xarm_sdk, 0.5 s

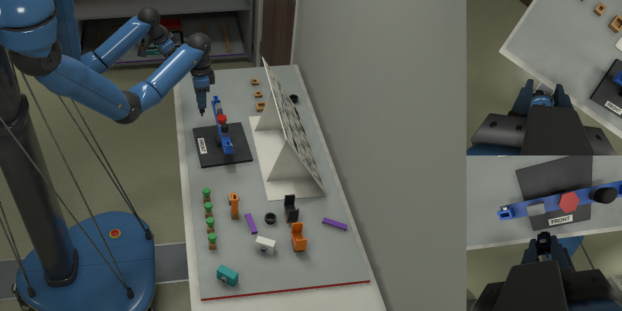R 469 127 174, 0 -1 -100, 5 -100 1, 25. L 388 362 180, 31 16 -94, 44 -90 0, 41. Base. Camera 387 -1350 1348, 9 71 -70, 99 -12 0
right.set_servo_cartesian([468.9, 126.6, 173.7, 179.3, 0.2, 2.9])
right.set_gripper_position(229)
left.set_servo_cartesian([387.6, 362.5, 179.6, -179.8, -20.5, 25.8])
left.set_gripper_position(369)
base.move(0.0, 0.0, 0.0)

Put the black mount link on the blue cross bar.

right.set_servo_cartesian([521.1, 195.2, 205.5, 179.7, 0.1, 3.5])
right.set_gripper_position(129)
left.set_servo_cartesian([387.8, 362.5, 179.5, -179.9, -20.5, 25.8])
base.move(-0.1, 0.1, 0.0)
